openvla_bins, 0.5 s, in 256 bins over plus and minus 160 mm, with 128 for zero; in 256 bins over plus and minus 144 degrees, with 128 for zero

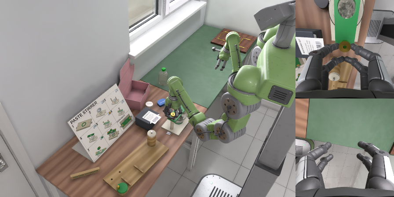R 499 -241 1783, -7 48 87, 28 -83 48, 66, tips 19 -41 147, 18 41 147, -18 41 147, -18 -41 146. L 147 108 1576, -1 75 66, 84 36 -40, 24, tips 19 20 146, 18 -20 146, -18 -6 141, -18 6 141. Base. Camera 1275, 0 -75 -67

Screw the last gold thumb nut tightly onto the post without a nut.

128 128 128 128 128 128 134 128 128 128 128 128 128 128 128 128 128 128 128 128 129 127 128 128 128 20 128 128 128 128 128 128 128 128 128 128 128 128 128 128 128
